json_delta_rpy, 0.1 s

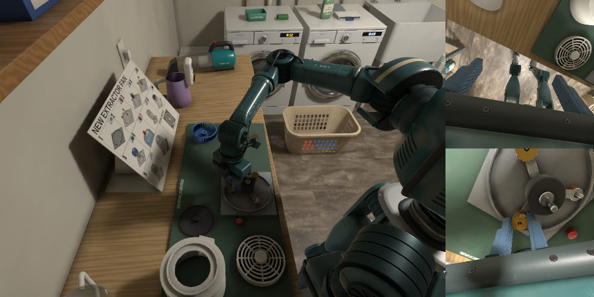R 462 -263 55, 0 1 -100, -54 84 0, 24. L 449 172 261, 0 0 -100, 0 -100 0, 110. Base. Camera 605 225 709, -17 -69 -70, -97 25 -2

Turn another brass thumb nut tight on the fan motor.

{"right": {"rotation": {"roll": 0.0, "pitch": 0.0, "yaw": -9.2}, "grip": 0.17}}
